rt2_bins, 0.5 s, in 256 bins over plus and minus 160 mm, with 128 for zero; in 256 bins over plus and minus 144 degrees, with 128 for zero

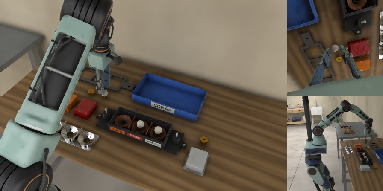R 585 118 927, 1 1 -100, -100 1 -1, 37. Base. Camera -139 -317 1660, 69 25 -68, 38 -93 4

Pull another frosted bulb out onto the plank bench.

0 97 67 170 128 128 128 186 128 128 128
